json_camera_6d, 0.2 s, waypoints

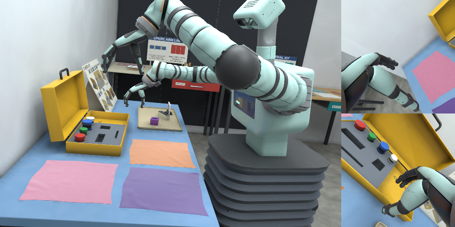R -169 -39 1343, -12 95 27, -99 -10 -8, 56, tips 13 5 105, 18 74 105, 3 73 105. L -130 -121 791, -10 96 28, 98 5 19, 81, tips 13 10 103, 18 -89 104, 3 -90 105. Base. Camera 488, 11 -96 -28
{"right": {"position": [-0.169, -0.039, 1.343], "rotation": [0.052, 0.281, -0.958, -0.992, -0.097, -0.082], "gripper": 0.056, "thumb": [0.013, 0.005, 0.105], "index": [0.018, 0.074, 0.105], "middle": [0.003, 0.073, 0.105]}, "left": {"position": [-0.130, -0.121, 0.791], "rotation": [-0.170, -0.291, 0.942, 0.980, 0.051, 0.192], "gripper": 0.081, "thumb": [0.013, 0.010, 0.103], "index": [0.018, -0.089, 0.104], "middle": [0.003, -0.090, 0.105]}, "base": [0.000, 0.000, 0.000]}

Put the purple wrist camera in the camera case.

{"right": {"position": [-0.145, -0.047, 1.381], "rotation": [0.008, 0.278, -0.961, -0.994, -0.100, -0.037], "gripper": 0.056, "thumb": [0.013, 0.005, 0.105], "index": [0.018, 0.074, 0.105], "middle": [0.003, 0.074, 0.105]}, "left": {"position": [-0.130, -0.121, 0.791], "rotation": [-0.170, -0.290, 0.942, 0.980, 0.052, 0.193], "gripper": 0.081, "thumb": [0.013, 0.010, 0.103], "index": [0.018, -0.089, 0.104], "middle": [0.003, -0.090, 0.105]}, "base": [0.000, 0.000, 0.000]}
